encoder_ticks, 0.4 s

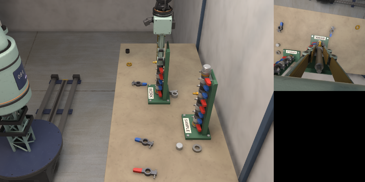R joints 0 46 92 0 42 0, 877 -1 244, 0 0 -100, 0 100 0, 35. Torso joints 159. Base. Camera 777 -1170 977, -1 78 -63, 100 1 -1
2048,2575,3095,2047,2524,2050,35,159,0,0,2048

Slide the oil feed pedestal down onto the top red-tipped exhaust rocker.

2048,2577,3095,2047,2520,2050,50,159,0,0,2048
